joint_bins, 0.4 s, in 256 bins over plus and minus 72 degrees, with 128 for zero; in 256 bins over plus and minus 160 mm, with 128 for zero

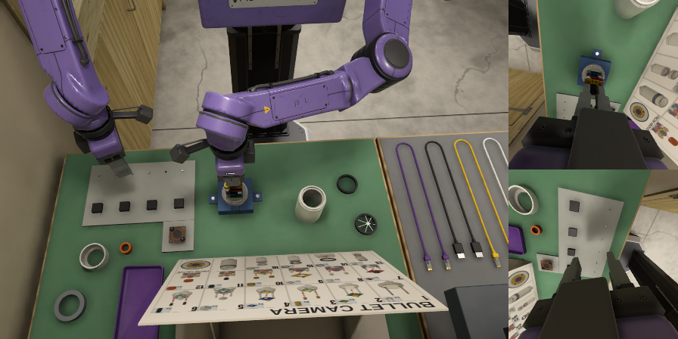R joints 156 25 -5 116 -20 -47 91, 440 -346 121, 0 0 -100, -93 -36 0, 50. L joints 73 -7 109 67 -69 -128 -155, 491 -111 116, 0 0 -100, 100 1 0, 14. Torso joints 766. Base. Camera 833 -86 796, -46 3 -89, 6 100 0

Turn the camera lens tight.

128 128 128 128 128 128 128 136 130 129 125 128 130 132 148 64 128 128 128 128
